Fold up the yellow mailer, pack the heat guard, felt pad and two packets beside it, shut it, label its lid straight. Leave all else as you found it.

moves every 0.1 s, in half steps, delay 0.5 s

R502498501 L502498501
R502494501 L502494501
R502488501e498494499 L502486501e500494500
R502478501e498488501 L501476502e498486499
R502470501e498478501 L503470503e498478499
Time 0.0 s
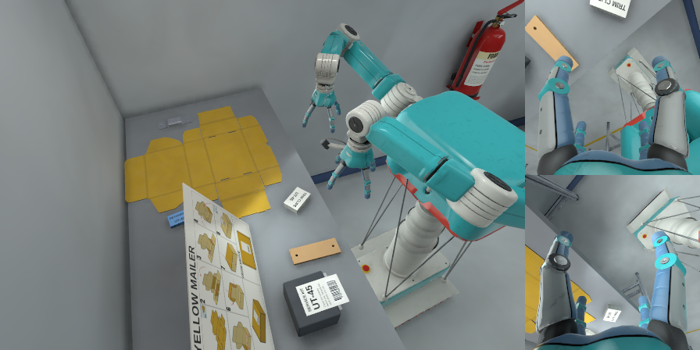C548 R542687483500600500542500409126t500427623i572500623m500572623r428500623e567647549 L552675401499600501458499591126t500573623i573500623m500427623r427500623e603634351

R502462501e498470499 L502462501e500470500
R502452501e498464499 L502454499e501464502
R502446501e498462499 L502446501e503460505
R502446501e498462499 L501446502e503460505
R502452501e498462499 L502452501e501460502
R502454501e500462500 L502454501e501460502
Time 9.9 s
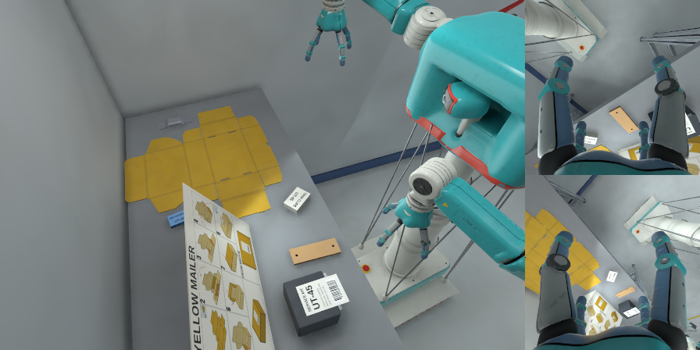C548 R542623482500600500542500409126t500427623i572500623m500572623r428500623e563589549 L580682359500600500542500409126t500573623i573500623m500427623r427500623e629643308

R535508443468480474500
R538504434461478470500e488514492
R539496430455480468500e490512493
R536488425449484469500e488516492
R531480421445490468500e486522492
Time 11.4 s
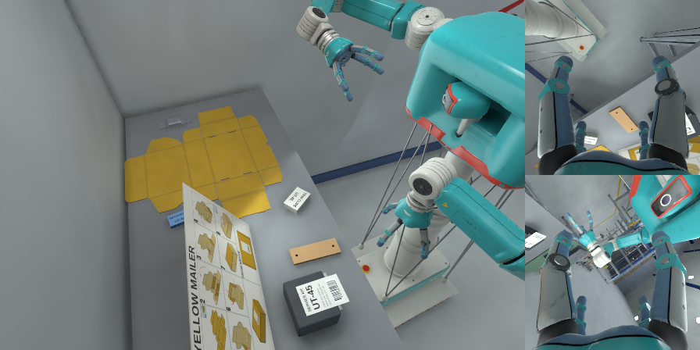C548 R556617433555531423528406482126t500427623i572500623m500572623r428500623e553603542 L580682359500600500542500409126t500573623i573500623m500427623r427500623e629643308

R406612486522560488500e490544483
R430614490532550499500
R454608487543538508500e488540476
R473586484547524518500e485534466
R491574481551512525500e484532462 L502496501
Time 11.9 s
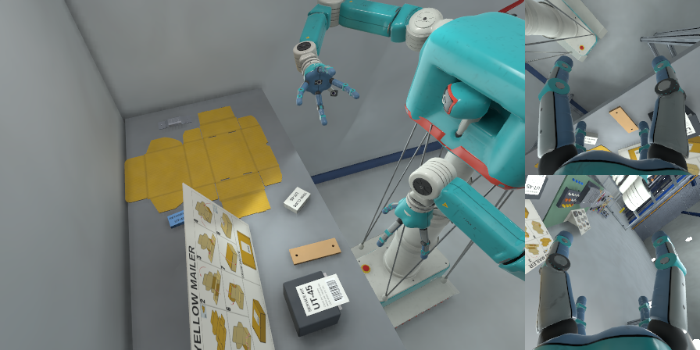C548 R530622418511500401502400500126t500427623i572500623m500572623r428500623e549614538 L580682359500600500542500409126t500573623i573500623m500427623r427500623e629643308

R505564483555504526500e484528460
R516560488557494525500e485528456
R527556493558486523500e488530455
R536556498559478519500e489528457
R545550502558472515500e491526458
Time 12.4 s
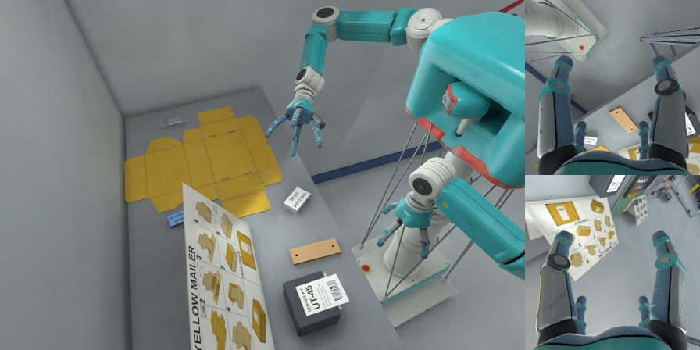C548 R511652414470529409500405470126t500427623i572500623m500572623r428500623e546625532 L580682359500600500542500409126t500573623i573500623m500427623r427500623e629643308

R550544508557466512500e493524459
R554538513554462509500e495522459
R555532518550460506500e496520463
R557524520547456503500e496520462
R554518522543454502500e498518464
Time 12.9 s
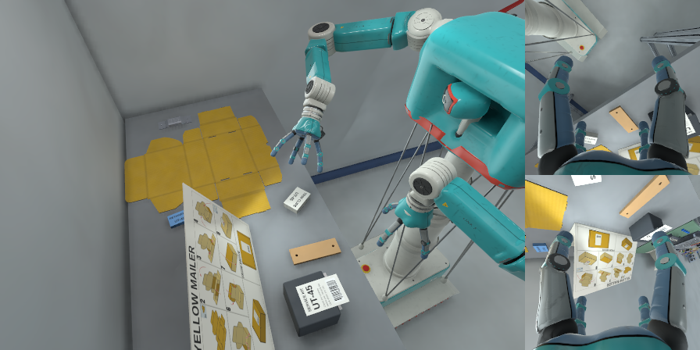C548 R516670412467564431523435428126t500427623i572500623m500572623r428500623e543632521 L580682359500600500542500409126t500573623i573500623m500427623r427500623e629643308

R552512523539456501500e499516466
R547506524536458498500e501514469
R545502523532458497500e502516471
R540500522528462496500e501512475
R534498520524466494500e500510477
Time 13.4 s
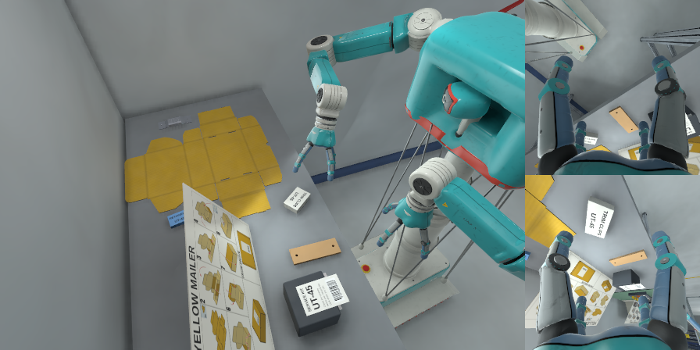C548 R530680416481589460555476420126t500427623i572500623m500572623r428500623e541638510 L580682359500600500542500409126t500573623i573500623m500427623r427500623e629643308

R528496518520470495500e501508482
R525496515516474496500e502506486
R519494514511478497500e503508488
R514494510509484496500
R510496507507490498500
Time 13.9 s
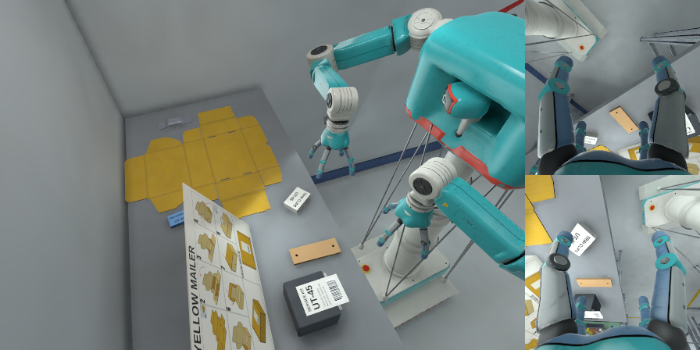C548 R543683423494599485583497444126t500427623i572500623m500572623r428500623e541642502 L580682359500600500542500409126t500573623i573500623m500427623r427500623e629643308

hold
hold
hold
hold
hold
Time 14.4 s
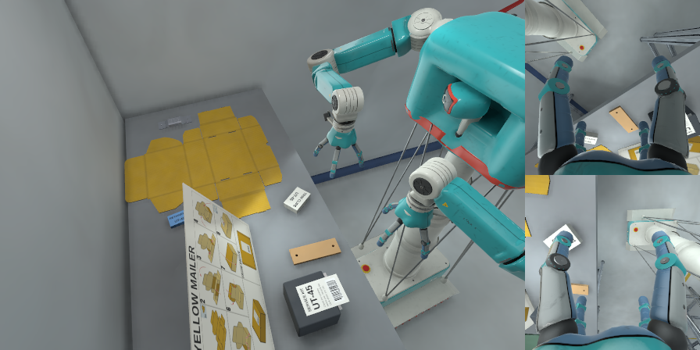C548 R548682427500600499593500464126t500427623i572500623m500572623r428500623e542644498 L580682359500600500542500409126t500573623i573500623m500427623r427500623e629643308

R502496501
hold
hold
R502496501
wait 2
B500500494
B500500484
B500500471
R503498503 L501496502 B500499460
B500498452
R499498502 L499498502 B500496443
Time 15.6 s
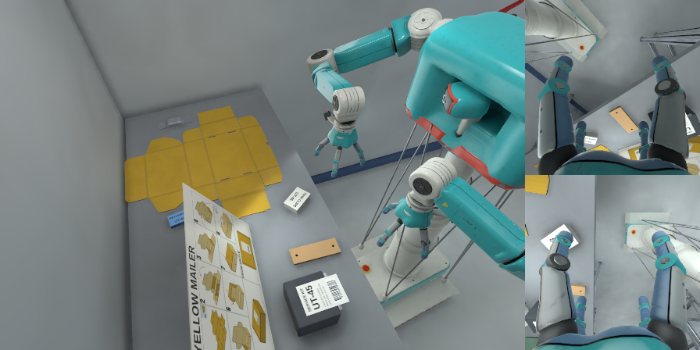C548 R549682428500600500594500465126t500427623i572500623m500572623r428500623e542644498 L580682359500600500542500409126t500573623i573500623m500427623r427500623e629643308

R499498502 B500495435
L499498502 B500493429
B500490427
B500488424
B501485424
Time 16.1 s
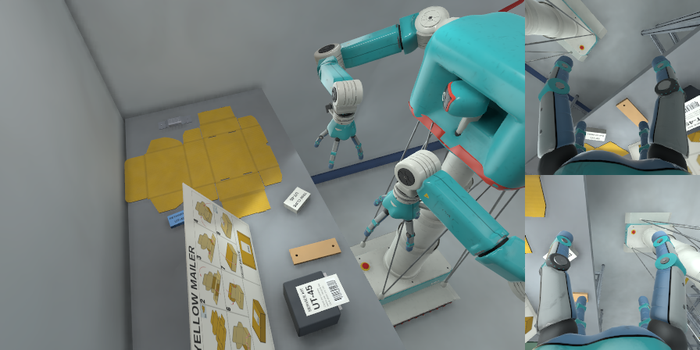C548 R549682438500600500589500455126t500427623i572500623m500572623r428500623e550644509 L573682367500600500531500405126t500573623i573500623m500427623r427500623e616643311

R501498502 B501483425
R501498502 L501498502 B501480429
B502478432
B503475434
B504473445
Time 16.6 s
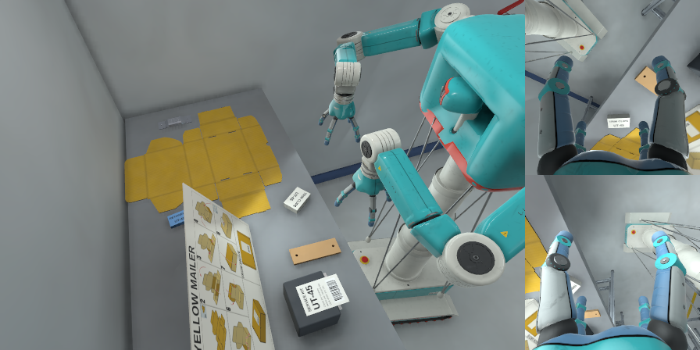C548 R554682462500600500574500433126t500427623i572500623m500572623r428500623e573644530 L558682387500600500505500400126t500573623i573500623m500427623r427500623e585643322

B504472458
B504470471
R501496496 B503468479
L503496497 B503467488
B504467493
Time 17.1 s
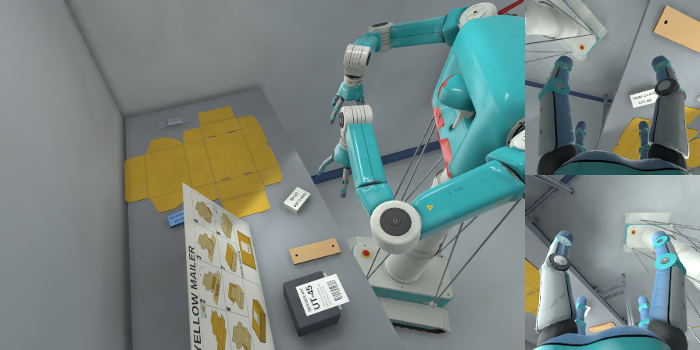C548 R566682485500600500554500416126t500427623i572500623m500572623r428500623e602644545 L549682412500600500478500402126t500573623i573500623m500427623r427500623e557643341

B511466496
R501498498 B522466499
B534466504
B545467504
B554468502
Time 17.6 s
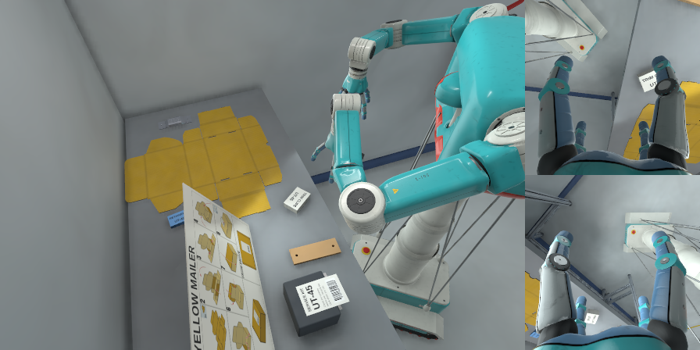C548 R571682494500600500543500410126t500427623i572500623m500572623r428500623e614644549 L545682423500600500467500406126t500573623i573500623m500427623r427500623e546643352

B561468500
B565468499
R499498502 B567468499
B566469499
B563469500
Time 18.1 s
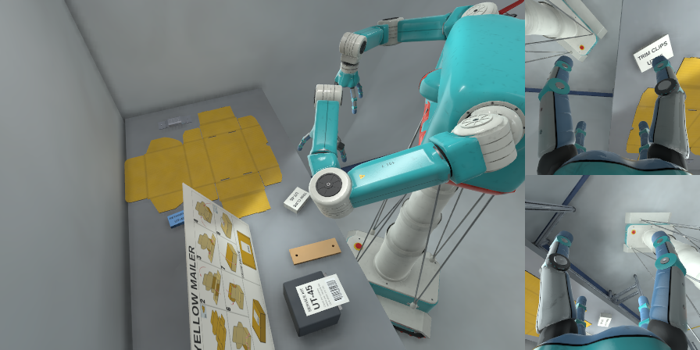C548 R562682504500600500537500407126t500427623i572500623m500572623r428500623e610644556 L532682435500600500461500408126t500573623i573500623m500427623r427500623e528643364

B558469503
B550469507
B540469510
B528469513
B516469518
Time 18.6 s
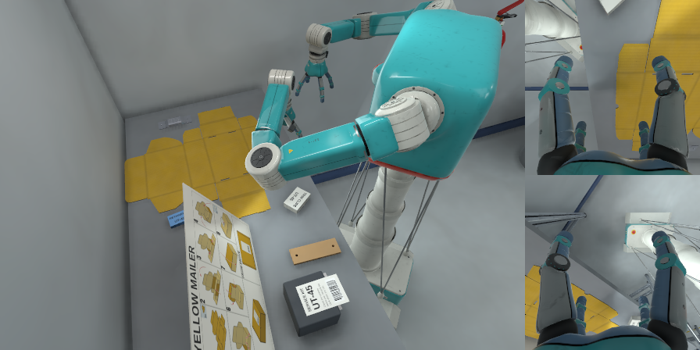C548 R537682524500600500529500404126t500427623i572500623m500572623r428500623e589643572 L501682457500600500453500412126t500573623i573500623m500427623r427500623e491643387

B507468525
B503468533
L501498496 B502470533
R498500499 B503471538
L500498500 B504472550
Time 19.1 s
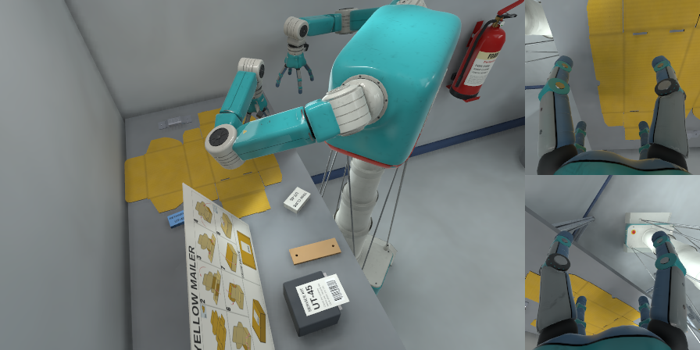C548 R520682538500600500524500403126t500427623i572500623m500572623r428500623e575643583 L481682474500600500448500415126t500573623i573500623m500427623r427500623e467643404

B505473562
B505475570
R501496498 L501498498500498500500 B506477578
B507479581
B508482584
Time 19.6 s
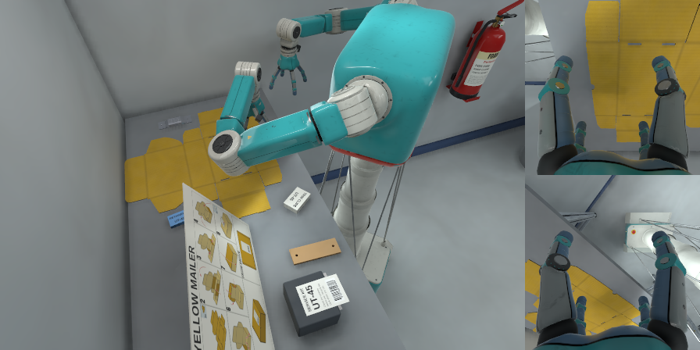C548 R513682534500600500532500405126t500427623i572500623m500572623r428500623e563644584 L480682467500600500456500410126t500573623i573500623m500427623r427500623e471643397

L501498498 B508484587
R501498498 B509487587
R501498498 B510490583
B509492578
B509494574
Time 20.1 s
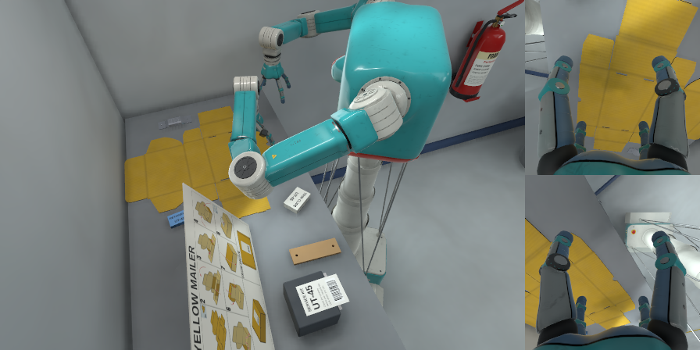C548 R497682519500600500553500415126t500427623i572500623m500572623r428500623e534644579 L479682446500600500478500402126t500573623i573500623m500427623r427500623e487643375

B510497563
B509499553
L498498501 B507500545
B505502531
B504503517
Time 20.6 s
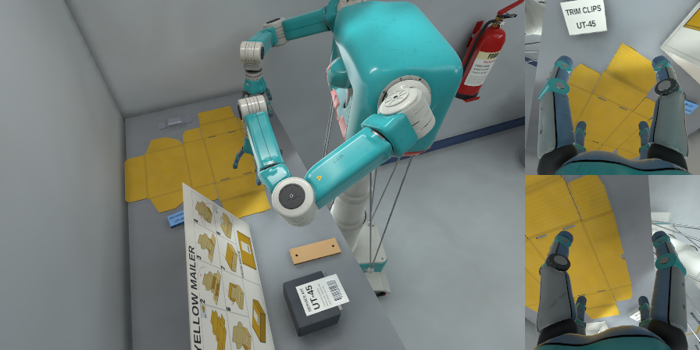C548 R481682496500600500575500433126t500427623i572500623m500572623r428500623e500644564 L486682421500600500506500400126t500573623i573500623m500427623r427500623e513643355

R503496503
L501496502500502500500
hold
hold
hold
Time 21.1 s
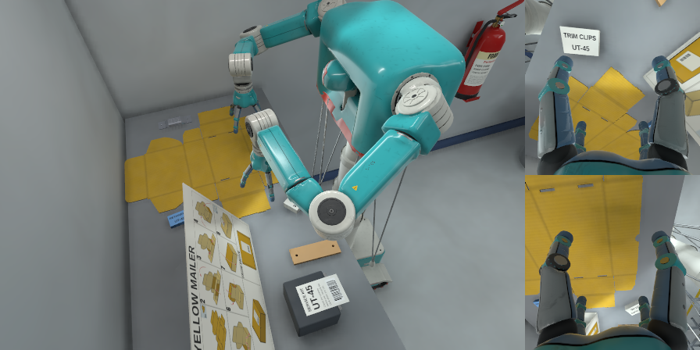C548 R474682480500600500585500447126t500427623i572500623m500572623r428500623e481644550 L491682407500600500524500403126t500573623i573500623m500427623r427500623e530643347

L532530511500504500500t500493500i493500500m500507500r507500500e509498490 B500500500
L567560521500508500500t500488500i488500500m500512500r512500500e522518488
L580574525500508500500t500489500i489500500m500511500r511500500e529538492
L578574526500508500500t500494501i496500501m500504501r504500501
L574568525500508500500t500487502i477500502m500523502r523500502
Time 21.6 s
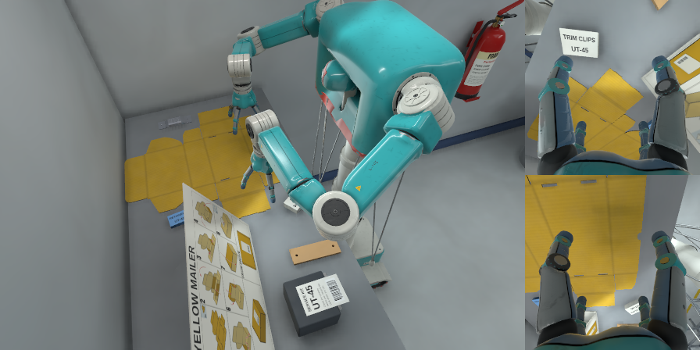C548 R473682479500600500586500448126t500427623i572500623m500572623r428500623e479643549 L491682406500600500524500403126t500573623i573500623m500427623r427500623e530643347

L566562523502508501500t500501499i497500499m500503499r503500499
L546540515t500503498i501500498m500499498r499500498
L523518507500502500500t500502499i501500499m500499499r499500499
Lt500500499i504500499m500496499r496500499
Lt500499500
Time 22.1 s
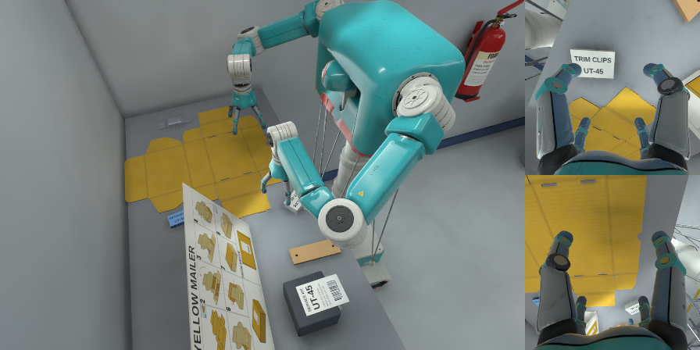C548 R473682479500600500586500448126t500427623i572500623m500572623r428500623e479644549 L506697411500600500518500402108t500560624i561500624m500439624r439500624e535649345

hold
hold
L502500501
L500510500i501500500
L500526500
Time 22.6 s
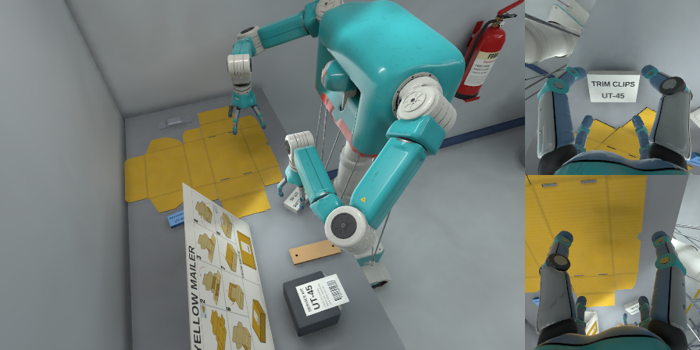C548 R473682479500600500586500448126t500427623i572500623m500572623r428500623e479644549 L516707414500600500514500401099t500558623i554500624m500446624r446500624e540656346

L502548501
L502560501
L502542501
L502516501
hold
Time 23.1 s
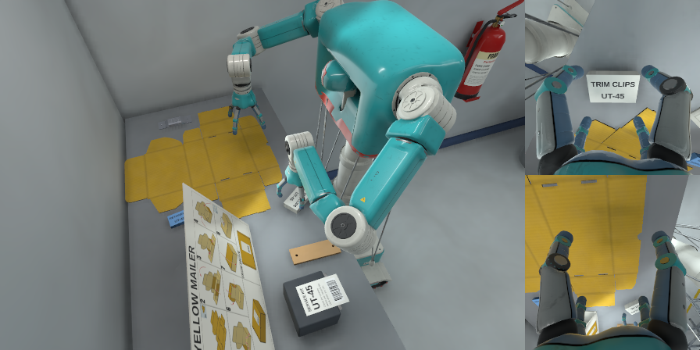C548 R473682479500600500586500448126t500427623i572500623m500572623r428500623e479643549 L516708414500600500515500401102t500558623i558500623m500442623r442500623e540656346

hold
L502500501r499500500
L502498501
hold
Lr499500501
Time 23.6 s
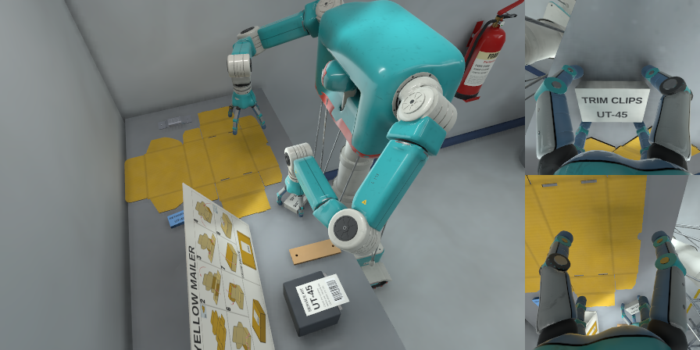C548 R473682479500600500586500448126t500427623i572500623m500572623r428500623e479643549 L515718414500600500515500401102t500558623i558500623m500442623r443500623e543660347

Lr498500501
hold
Lt500496500i495500500m500505500r504500500
Lt500488500i488500500m500512500r511500500
Li488500500m500512500
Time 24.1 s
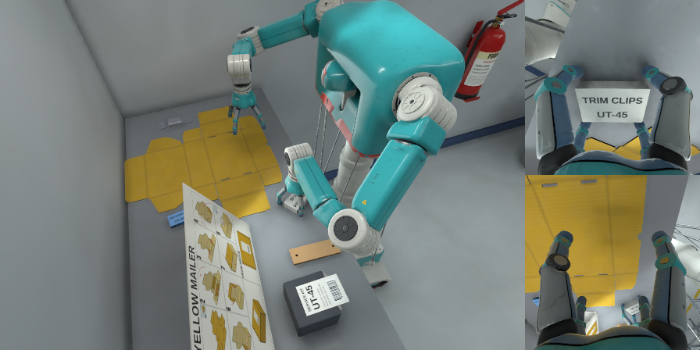C548 R473682479500600500586500448126t500427623i572500623m500572623r428500623e479644549 L515718414500600500515500401102t500558623i558500623m500442623r442500623e543660347

Lt500492500i487500500m500512500r512500500
Lt500496500i488500500m500512500r512500500
Lt500496500i501500500m500499500r512500500
Lt500506500i499500500m500501500r501500500
Lt500501500i490500499m500510499r507500499
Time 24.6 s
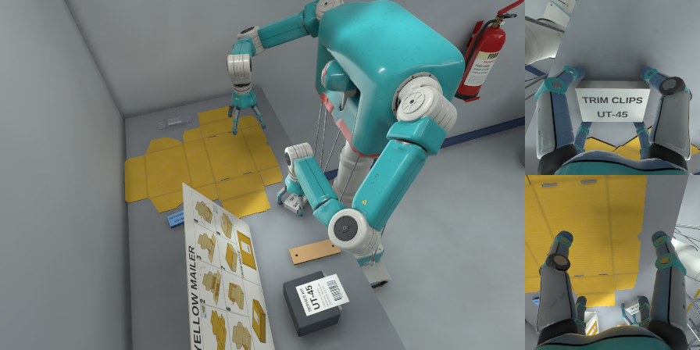C548 R473682479500600500586500448126t500427623i572500623m500572623r428500623e479644549 L515718414500600500515500401093t500553623i554500623m500447623r444500623e543660347

Lt500493499i480500497m500519497r514500498
Lt500487499i476500496m500523496r521500497
Lr518500497
hold
hold
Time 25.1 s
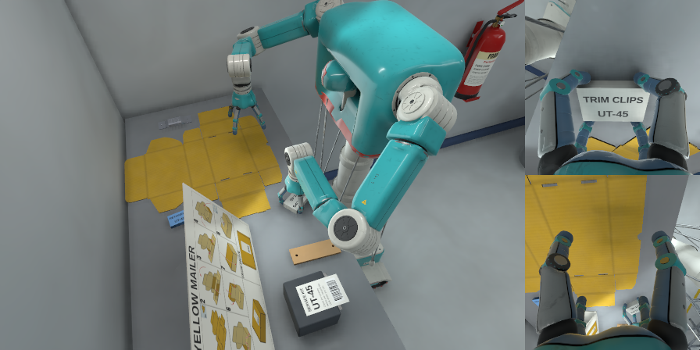C548 R473682479500600500586500448126t500427623i572500623m500572623r428500623e479644549 L515718414500600500515500401080t500547623i547500623m500454623r454500623e543660347

L501470496
L497446489
L481454463
L466478436500502500500
L456492415
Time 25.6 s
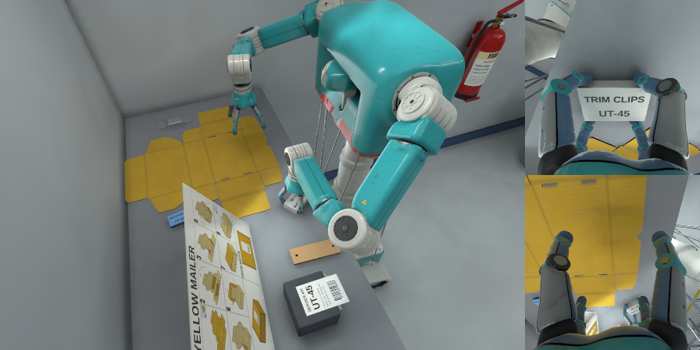C548 R473682479500600500586500448126t500427623i572500623m500572623r428500623e479644549 L515718414500600500515500401075t500546623i545500623m500458623r459500623e543660347

L450500405m501520496r513500498
L447502400m501520496
L450508405i478499496m502520496r513499498
L465524434t500492499i478499496m502520496r513499498
L483538464i478499496m502520496r512499498
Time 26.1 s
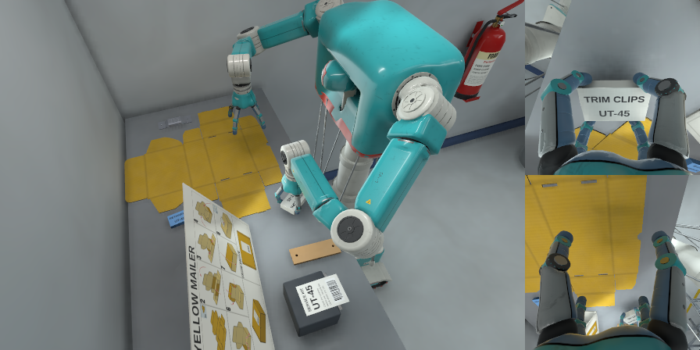C548 R473682479500600500586500448126t500427623i572500623m500572623r428500623e479644549 L512710406500600500514500401074t500545623i545500623m500458623r460500623e543653341

L496528486i478499496m502520496r512499498
Li478499496m503520496r512499498
Li478499496m503520496r512499498
Li478499496m503520495r512499497
Lt500493499i483499497m503515497r510499498
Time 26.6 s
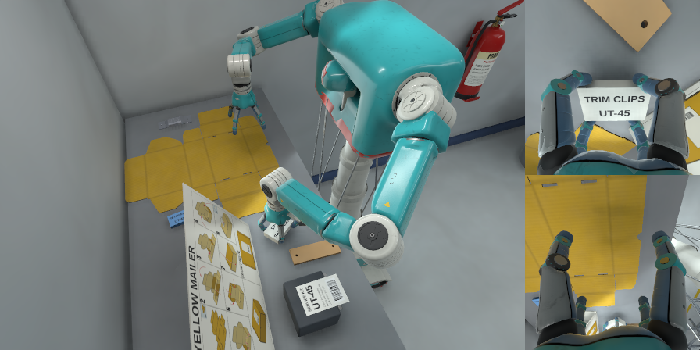C548 R473682479500600500586500448126t500427623i572500623m500572623r428500623e479643549 L499713383500600500514500401073t500545623i545500623m500458623r461500623e550646333

L502498501t500497500i494500500m501505500r504500500
Lt500499500i501500500m500499500r501500500
Lt500501500i502500500m500498500r499500500
L502494501t500502500i503500500m500497500r498500500
Lt500503500i503500500m500497500r498500500
Lt500511500i511500500m500486500r485500500
Lt500513499i514500499m500484499r481500499
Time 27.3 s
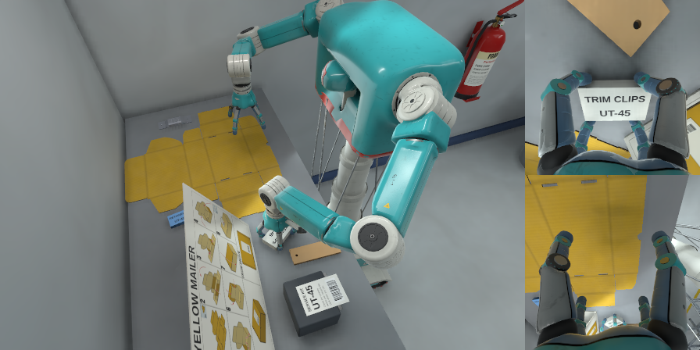C548 R473682479500600500586500448126t500427623i572500623m500572623r428500623e479644549 L498717381500600500514500401076t500547623i546500623m500457623r459500623e550647333

Lt500508500i508500500m500490500r487500500
Lt500501500i502500500m500497500r496500500
L500492500t500497500i498500500r501500500
L502458501500498500500m500501500
L502424501t500499500
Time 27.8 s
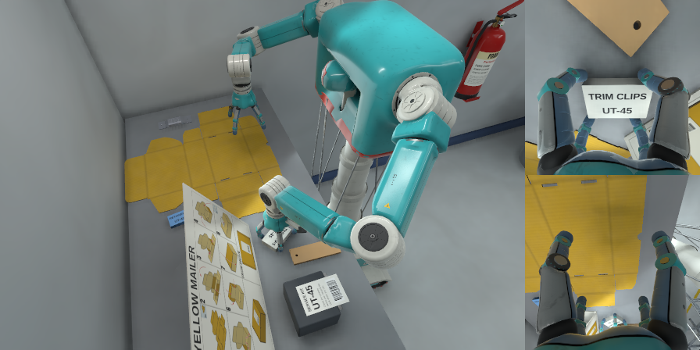C548 R473682479500600500586500448126t500427623i572500623m500572623r428500623e479644549 L498717381500600500514500401095t500556623i554500623m500447624r449500624e550647333

L502436501
L502468501
L502490501500500500500
L502494501
hold
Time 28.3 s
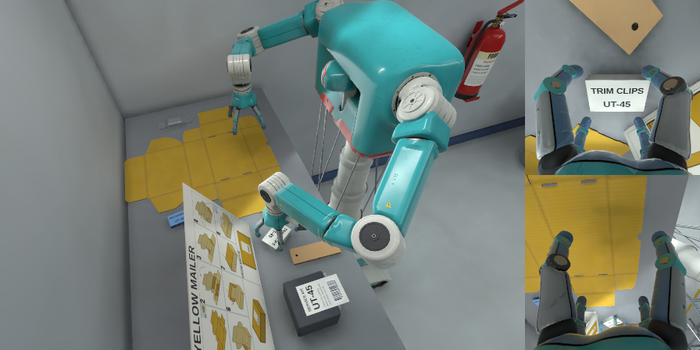C548 R473682479500600500586500448126t500427623i572500623m500572623r428500623e479644549 L498711381500600500514500401103t500558623i558500623m500441623r441500623e550645332

hold
Lt500499500r501500500
Lt500488504i496500503m500505502r505500502
Lt500466506i485500506m500519507r518500507
Lt500447501i472500508m500531508r531500508
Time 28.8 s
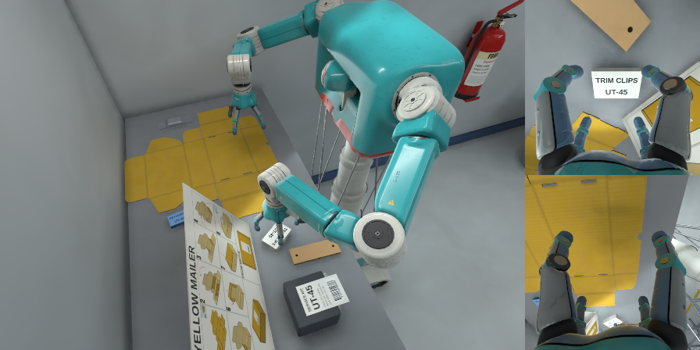C548 R473682479500600500586500448126t500427623i572500623m500572623r428500623e479644549 L498705381500600500515500401103t500558623i558500623m500442623r442500623e550641331

Lt500437487i468500506m500536504r536500504
Lt500450480m500523501r523500501
Lt500470483i485500500m500511500
Lt500489492i491500499m500505500r505500500
Lt500497497i492500497m500507497r507500497
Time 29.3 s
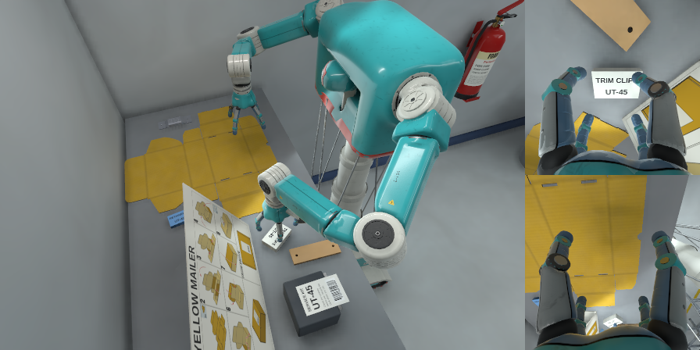C548 R473682479500600500586500448126t500427623i572500623m500572623r428500623e479644549 L498705381500600500515500401072t500536629i551500627m500450628r450500628e550641331

Lt500505503i492500487m500513487r509500487
Lt500514507i495500472m500512471r505500472
Lt500515508i503500465m500503464r496500466
Lt500517509i508500474m500506469r491500474
Lt500510505m500502481
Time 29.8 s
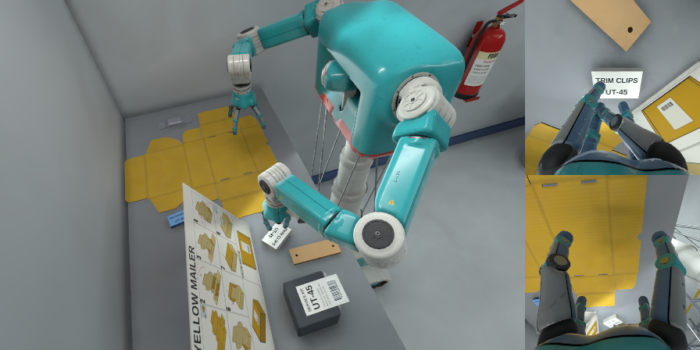C548 R473682479500600500586500448126t500427623i572500623m500572623r428500623e479644549 L498705381500600500515500401000t500480614i522500631m500474632r478500631e550641331

Lt500505502m500497493
Li502500498m500497496
R496500505t500504500i496500500m500496500r504500500 L498498506499498502500t500502501
R466516524499502498500t500512500i488500500m500488500r512500500e500480529 L483502539499494502500
R433532545497504495500t500512500e504476545 L465504578498490501500
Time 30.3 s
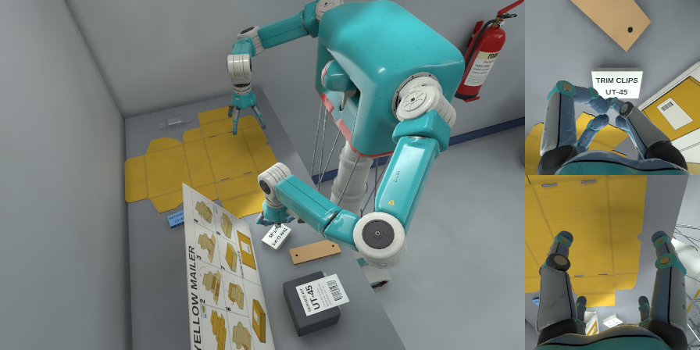C548 R473682479500600500586500448126t500427623i572500623m500572623r428500623e479644549 L498705381500600500515500401000t500496622i517500594m500484596r483500594e550641331

R415540557497506497500t500510499i490500499m500490499r510500499 L454506595497486503500
R415544559497506497500t500506500i489500500m500489500r511500500 L450506594497486503500
R418540556497506495500t500505500i489500500m500489500r511500500 L450506590497486503500
R420540556t500505500i490500500m500490500r510500500 L446506587496486505500
R417542557499504498500t500506500i496500500m500496500r504500500 L442506587496486505500
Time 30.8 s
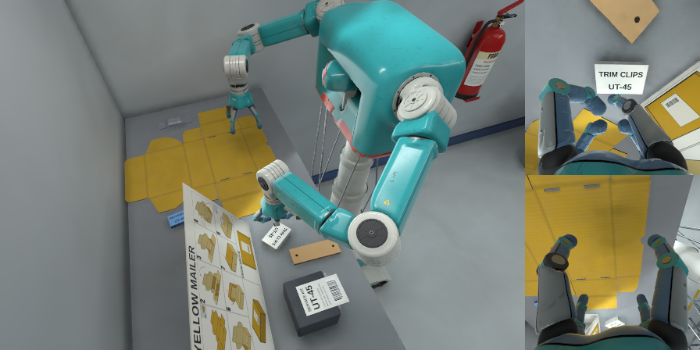C548 R469684482501600500585499448115t500436624i564500624m500564624r436500624e479642551 L496705386499600500517500402006t500500623i519500591m500481591r481500591e547643333

R417542557497506497500t500507500i496500500m500496500r504500500e502514492 L439506582497486503500
R418542556497506497500t500500501i493500500m500493500r507500500 L427506560499484504500
R420542556499506496500t500513499i474500495m500474495r526500495 L417506530498486506500
R421538552499504498500t500503500i500500499m500500499r500500499 L408504495496488505500
R431534547499504498500t500503499i501500500m500501500r499500500 L408502465497490503500
